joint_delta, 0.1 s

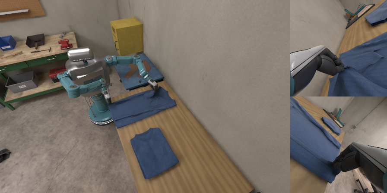R joints 113 -1 -108 114 50 -101 127, 478 31 861, 24 -5 -97, 95 -17 25, 0, tips 14 41 124, 21 45 124, 4 49 125. L joints 81 73 -65 96 43 -54 53, 641 483 904, 29 10 -95, -90 -31 -30, 0, tips 15 -39 124, 22 -48 125, 5 -46 125. Torso joints 182. Base. Camera 1407 -153 1924, -56 37 -75, 57 82 -2

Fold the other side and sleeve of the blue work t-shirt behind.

R500501485487475506496500t507537478i496477486m501486492 L495458500468440491539500t505461478i495526485m501513492 B500500500
